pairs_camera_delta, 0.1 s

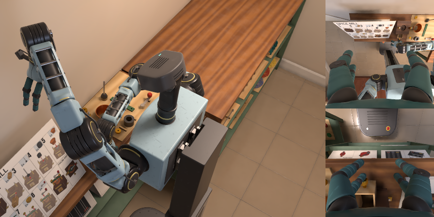R -247 222 1812, -9 65 76, -51 62 -59, 66, tips 19 -41 131, 19 42 131, -19 41 131, -19 -41 131. L -365 -53 1308, -9 65 76, 51 -62 59, 112, tips 19 66 131, 19 -66 131, -19 -66 131, -19 66 131. Base. Camera 1572, 9 -65 -76

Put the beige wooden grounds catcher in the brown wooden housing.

R: position x=-24 y=-14 z=+7 rotation rx=+0.0 ry=-0.2 rz=+0.1 grip=-1 thumb thumb_x=+0 thumb_y=+0 thumb_z=+0 index index_x=+0 index_y=+0 index_z=+0 middle middle_x=+0 middle_y=+0 middle_z=+0 ring ring_x=+0 ring_y=+0 ring_z=+0 | L: position x=+0 y=+0 z=+0 rotation rx=+0.0 ry=+0.1 rz=-0.1
